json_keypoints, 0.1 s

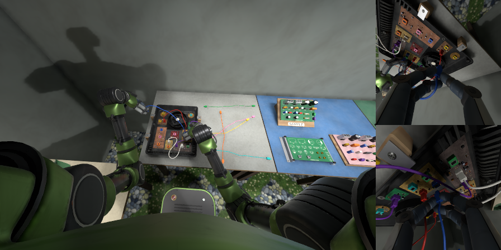R 476 45 75, 16 54 -82, -85 50 16, 0, tips 0 -11 147, 12 10 144, -12 -2 138. L 562 274 200, 18 -50 -85, 84 53 -14, 0, tips 0 10 146, 12 -11 144, -12 1 138. Base. Camera 101 6 802, 52 3 -85, 6 -100 0
{"right": {"points": [456.7, -19.9, 174.4, 484.2, 40.3, 73.8, 467.2, 50.2, 77.1], "thumb": [0.0, -10.6, 146.9], "index": [11.5, 10.4, 144.3], "middle": [-11.5, -1.8, 138.4]}, "left": {"points": [540.8, 333.2, 302.1, 570.3, 278.9, 198.7, 553.5, 268.3, 201.5], "thumb": [0.0, 9.9, 146.1], "index": [11.5, -10.9, 144.1], "middle": [-11.5, 1.4, 137.9]}, "base": [0.0, 0.0, 0.000]}

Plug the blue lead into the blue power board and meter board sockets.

{"right": {"points": [456.3, -20.6, 171.0, 484.1, 39.6, 70.5, 467.1, 49.5, 73.7], "thumb": [0.0, 9.1, 138.1], "index": [11.5, -14.6, 129.9], "middle": [-11.5, -4.9, 135.9]}, "left": {"points": [539.9, 336.8, 300.9, 569.4, 282.7, 197.4, 552.7, 272.1, 200.1], "thumb": [0.0, -10.0, 137.0], "index": [11.5, 11.2, 132.3], "middle": [-11.5, 4.9, 136.0]}}
